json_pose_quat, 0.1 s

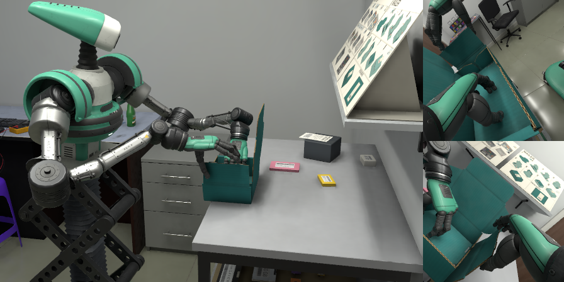R 521 -120 130, 48 15 -86, 81 29 50, 88, tips 15 -4 124, 21 99 125, 4 99 125, -12 99 122, -28 98 106. L 512 54 18, -3 -1 -100, -3 100 0, 52, tips 15 -14 124, 24 -80 125, 6 -80 125, -10 -40 66, -21 -39 60. Base. Camera 824 -1422 636, -24 92 -30, 97 25 -1
{"right": {"position": [0.521, -0.120, 0.130], "rotation": [0.156, 0.558, 0.788, 0.208], "gripper": 0.088, "thumb": [0.015, -0.004, 0.124], "index": [0.021, 0.099, 0.125], "middle": [0.004, 0.099, 0.125], "ring": [-0.012, 0.099, 0.122], "little": [-0.028, 0.098, 0.106]}, "left": {"position": [0.512, 0.054, 0.018], "rotation": [0.016, 0.017, -1.000, 0.003], "gripper": 0.052, "thumb": [0.015, -0.014, 0.124], "index": [0.024, -0.080, 0.125], "middle": [0.006, -0.080, 0.125], "ring": [-0.010, -0.040, 0.066], "little": [-0.021, -0.039, 0.060]}, "base": [0.000, 0.000, 0.000]}

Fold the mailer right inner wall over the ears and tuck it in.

{"right": {"position": [0.523, -0.100, 0.134], "rotation": [0.145, 0.550, 0.798, 0.200], "gripper": 0.087, "thumb": [0.016, -0.003, 0.125], "middle": [0.004, 0.098, 0.125], "ring": [-0.012, 0.100, 0.122], "little": [-0.028, 0.099, 0.105]}, "left": {"position": [0.511, 0.054, 0.011], "rotation": [0.022, 0.016, -1.000, -0.005], "gripper": 0.055, "thumb": [0.015, -0.013, 0.124], "middle": [0.006, -0.087, 0.128]}}
